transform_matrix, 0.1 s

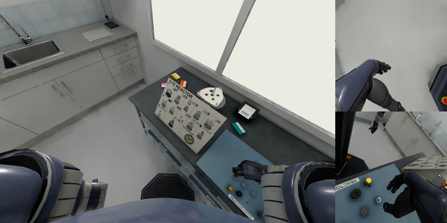R 181 -371 881, 1 0 -100, 30 95 1, 31, tips 15 24 124, 24 70 126, 6 70 125, -10 40 66, -22 39 60. L 28 467 574, -38 -44 -81, -38 -73 57, 96, tips 15 12 123, 21 -106 124, 4 -106 125, -13 -107 122, -28 -104 102. Base. Camera 102 2 1549, 57 2 -82, 4 -100 0
right matrix: -0.954 0.298 0.015 0.181 0.298 0.955 0.005 -0.371 -0.013 0.009 -1.000 0.881; gripper: 0.031; thumb: 0.015 0.024 0.124; index: 0.024 0.070 0.126; middle: 0.006 0.070 0.125; ring: -0.010 0.040 0.066; little: -0.022 0.039 0.060
left matrix: 0.841 -0.381 -0.383 0.028 -0.529 -0.726 -0.440 0.467 -0.110 0.573 -0.812 0.574; gripper: 0.096; thumb: 0.015 0.012 0.123; index: 0.021 -0.106 0.124; middle: 0.004 -0.106 0.125; ring: -0.013 -0.107 0.122; little: -0.028 -0.104 0.102
base: 0.000 0.000 0.000

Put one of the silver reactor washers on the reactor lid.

right matrix: -0.962 0.273 0.005 0.177 0.273 0.962 0.005 -0.372 -0.004 0.006 -1.000 0.851; gripper: 0.032; thumb: 0.015 0.023 0.124; little: -0.021 0.039 0.060
left matrix: 0.841 -0.381 -0.383 0.029 -0.529 -0.726 -0.440 0.467 -0.111 0.573 -0.812 0.574
